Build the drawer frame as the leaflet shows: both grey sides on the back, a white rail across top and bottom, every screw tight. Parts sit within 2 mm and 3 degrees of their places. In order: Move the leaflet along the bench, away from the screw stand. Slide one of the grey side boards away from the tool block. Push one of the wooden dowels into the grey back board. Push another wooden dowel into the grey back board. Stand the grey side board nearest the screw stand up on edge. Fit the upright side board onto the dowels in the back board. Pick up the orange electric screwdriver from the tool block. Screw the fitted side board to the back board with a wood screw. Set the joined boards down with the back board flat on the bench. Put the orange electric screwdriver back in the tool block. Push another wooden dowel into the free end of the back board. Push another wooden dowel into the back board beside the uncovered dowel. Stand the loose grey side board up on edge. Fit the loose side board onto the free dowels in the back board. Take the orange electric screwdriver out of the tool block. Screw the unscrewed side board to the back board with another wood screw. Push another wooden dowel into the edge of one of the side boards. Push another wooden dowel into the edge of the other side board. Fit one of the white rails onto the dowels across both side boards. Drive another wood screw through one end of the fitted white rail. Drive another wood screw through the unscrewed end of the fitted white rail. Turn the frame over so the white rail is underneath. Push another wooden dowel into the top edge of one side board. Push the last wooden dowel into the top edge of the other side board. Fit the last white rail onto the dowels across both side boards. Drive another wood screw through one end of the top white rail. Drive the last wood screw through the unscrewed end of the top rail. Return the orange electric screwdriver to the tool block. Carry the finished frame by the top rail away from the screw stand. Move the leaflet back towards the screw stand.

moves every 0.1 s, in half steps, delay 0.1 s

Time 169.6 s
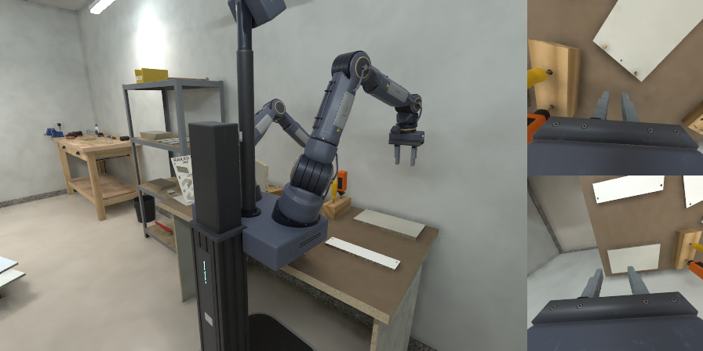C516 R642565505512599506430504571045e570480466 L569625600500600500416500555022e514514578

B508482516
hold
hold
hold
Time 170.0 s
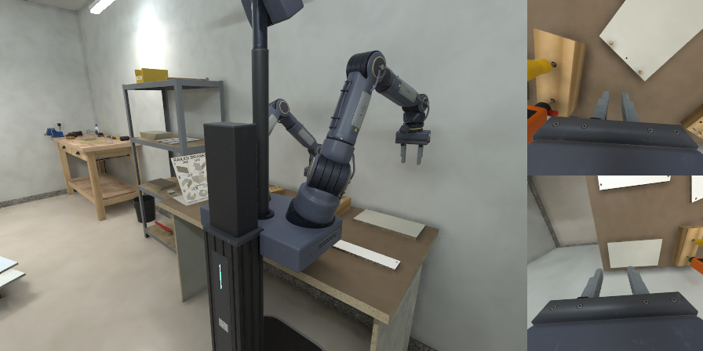C516 R649565509511599507426504568045e579480466 L571625601500600500414500550022e517514576

hold
hold
hold
hold
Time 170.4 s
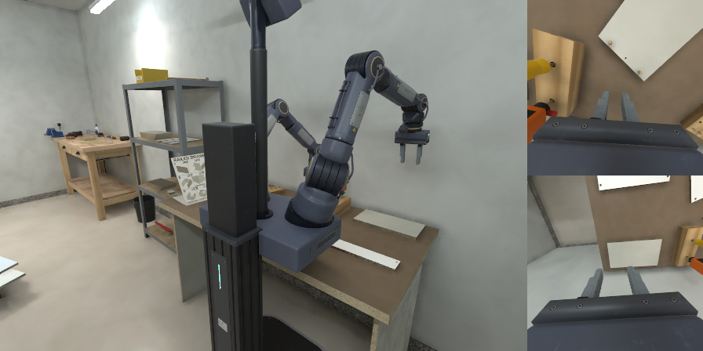C516 R648564510512599507427504568045e579480466 L571625601500600500414500550022e517514576

R498502499500500500540 L498494496500500500540
R502524501504500501540 L496476488501502498540
R504552505507498500540 L494450474502504494540
R509586509513498499540 L490420459504504491540
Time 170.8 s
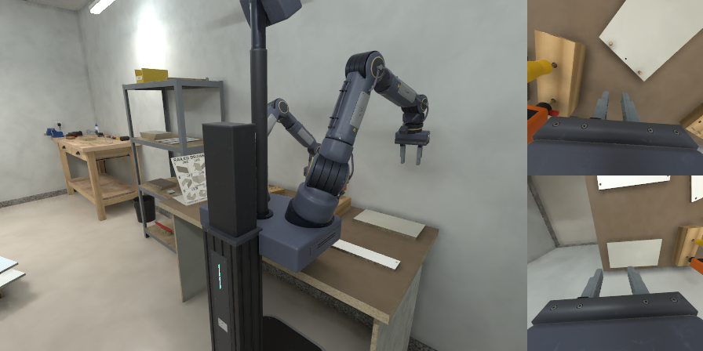C516 R649566510511599508426503568045e579480467 L570623600500600500414500551029e517513575

R511610513517496500540 L488398447505506489540
R514622512520496499538 L490388441506508487540
R515624513522496501500 L495386438506508487538
R514626515523496499500 L503386434504506488500
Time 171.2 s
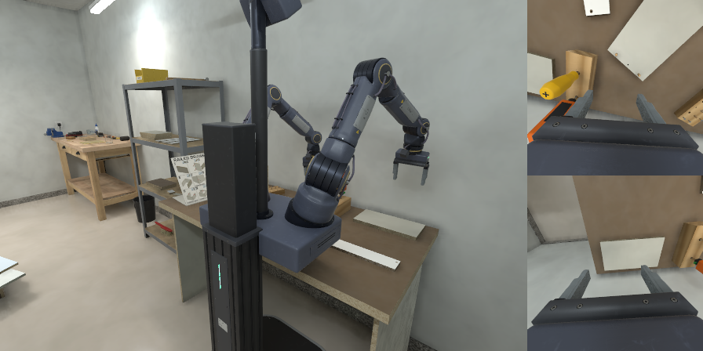C516 R651588512510598519425495566101e588485471 L569604590508600504416505555086e506497566

R517624517526496499500 L515390430504506488500
R527616524526496499500 L529400428504508488500
R542608535527496500500 L548408426505508489500
R562584554524496500500e587602495 L573436432505508489500
